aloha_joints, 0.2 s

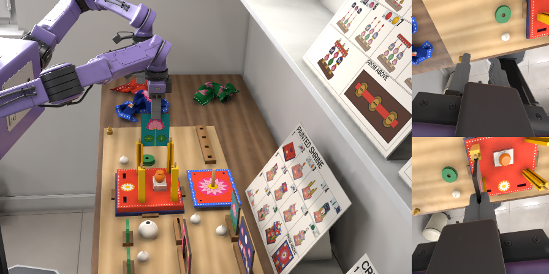R joints 113 -7 75 58 -27 -107 80, 515 101 265, 0 0 -100, 26 -96 0, 5. L joints 155 59 40 114 -27 -107 65, 432 287 299, 0 0 -100, -17 -99 0, 32. Torso joints 769. Base. Camera 798 -1315 1012, -7 87 -50, 99 12 6
[2.700, 1.035, 0.698, 1.992, -0.466, -1.864, 1.130, 0.34, 1.975, -0.128, 1.313, 1.010, -0.474, -1.869, 1.404, 0.05, 0.769, 0.000, 0.000, 0.000]

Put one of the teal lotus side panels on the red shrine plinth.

[2.700, 1.033, 0.699, 1.990, -0.464, -1.865, 1.130, 0.34, 1.915, -0.118, 1.275, 1.060, -0.560, -1.764, 1.378, 0.00, 0.769, 0.000, 0.000, 0.000]
